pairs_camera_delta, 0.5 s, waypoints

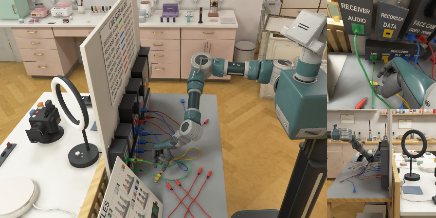R -22 240 1220, -18 94 27, -85 -29 44, 16, tips 21 18 124, 21 56 125, 5 42 107, -9 33 67, -20 34 60. Base. Camera 972, -3 -81 -58

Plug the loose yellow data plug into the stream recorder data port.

position x=-8 y=+28 z=+22 rotation rx=-0.1 ry=-8.3 rz=-6.3 grip=+2 thumb thumb_x=+0 thumb_y=+0 thumb_z=+0 index index_x=+0 index_y=+0 index_z=+0 middle middle_x=-1 middle_y=+3 middle_z=+8 ring ring_x=+0 ring_y=+0 ring_z=+0 little little_x=+1 little_y=+0 little_z=+0 | base forward=+0 left=+0 turn_left=+0.0
